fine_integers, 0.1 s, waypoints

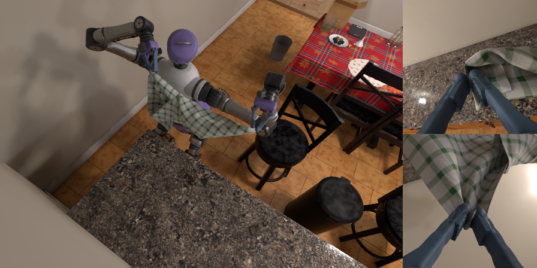R 317 41 481, 57 68 -46, -20 65 73, 2. L 317 557 482, 88 15 -46, 9 -98 -15, 2. Camera 928 593 1249, -50 -21 -84, -54 84 11
31717,4147,48087,997,22435,10888,194,31666,55721,48192,-25389,28,-15261,169

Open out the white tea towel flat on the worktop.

29563,4241,39602,1035,23597,9884,0,29464,55816,39647,-26433,-47,-13738,0
